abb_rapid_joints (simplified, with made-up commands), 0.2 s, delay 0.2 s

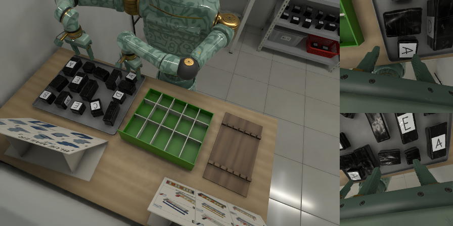R joints 100 75 -70 120 -131 132 -3, 421 -359 181, 0 0 -100, 0 -100 0, 70. L joints 100 -11 -87 92 -131 115 43, 369 -130 99, 0 1 -100, -36 -93 -1, 70. Torso joints 229. Base. Camera 937 265 880, -47 -15 -87, -37 93 4
T_ROB_R: MoveAbsJ [100.3,75.5,-70.5,120.3,-130.6,132.3,-3.0], v10, fine, tool0;
T_ROB_R: g_MoveTo 70.0;
T_ROB_L: MoveAbsJ [100.0,-10.7,-87.3,91.6,-130.9,115.2,42.6], v10, fine, tool0;
T_ROB_L: g_MoveTo 69.5;
Set_torso [228.5];
Set_base [0.0,0.0,0.0];

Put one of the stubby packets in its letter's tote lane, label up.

T_ROB_R: MoveAbsJ [100.3,75.5,-70.4,120.3,-130.5,132.2,-3.0], v10, fine, tool0;
T_ROB_L: MoveAbsJ [99.2,-16.5,-86.3,86.3,-133.1,117.1,54.5], v150, fine, tool0;
